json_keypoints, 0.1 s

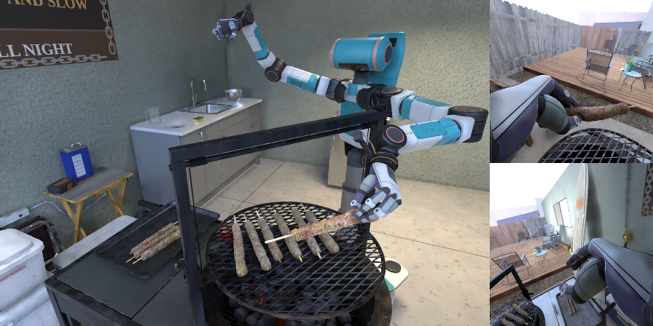R 596 -216 812, 20 79 -59, 97 -8 23, 35, tips 15 22 122, 24 73 123, 6 73 123, -9 32 78, -18 32 70. L 531 688 409, 70 2 -71, -5 -99 -9, 11, tips 14 -32 123, 24 -57 122, 6 -59 124, -8 -31 76, -18 -32 68. Camera 936 1171 781, -26 -89 -38, -95 29 -4
{"right": {"points": [572.3, -310.1, 882.1, 569.0, -213.8, 805.4, 622.9, -218.0, 817.9], "thumb": [14.8, 22.4, 122.2], "index": [23.6, 72.8, 122.9], "middle": [6.1, 73.1, 122.8], "ring": [-9.0, 31.5, 78.0], "little": [-18.4, 32.4, 69.6]}, "left": {"points": [446.0, 685.1, 494.6, 529.8, 672.7, 408.1, 531.3, 703.4, 410.8], "thumb": [13.7, -32.3, 123.4], "index": [24.3, -57.2, 121.8], "middle": [5.9, -59.0, 123.8], "ring": [-8.5, -30.5, 76.1], "little": [-17.6, -31.6, 67.9]}}

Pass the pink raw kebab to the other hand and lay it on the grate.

{"right": {"points": [572.7, -310.4, 882.0, 569.2, -214.1, 805.3, 623.1, -218.2, 817.8], "thumb": [14.9, 22.2, 122.2], "index": [23.6, 72.0, 122.9], "middle": [6.0, 73.2, 122.7], "ring": [-9.1, 31.4, 76.9], "little": [-17.6, 32.1, 69.4]}, "left": {"points": [450.9, 689.4, 440.2, 537.2, 676.6, 357.2, 538.9, 696.5, 358.3], "thumb": [15.0, -39.1, 121.6], "index": [23.0, -54.6, 120.9], "middle": [5.8, -56.0, 122.6], "ring": [-8.4, -30.5, 74.9], "little": [-17.0, -31.8, 68.4]}}
